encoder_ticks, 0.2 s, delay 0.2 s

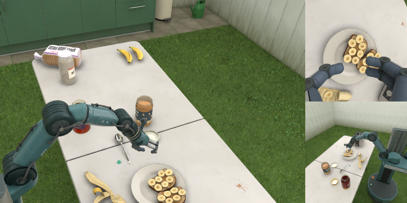R joints 64 28 31 87 -9 32 48, 87 -607 922, -10 -50 -86, -66 -61 43, 31, tips 0 -25 108, 10 20 109, -10 20 109. Torso joints 596. Camera -642 -191 1901, 66 -37 -65, -44 -90 7
2776,2365,2405,3039,1949,2409,2590,31,0,-25,108,10,20,109,-10,20,109,596

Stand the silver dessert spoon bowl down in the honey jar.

2826,2224,2559,2846,2017,2591,2430,26,0,-21,108,10,20,109,-10,20,109,596
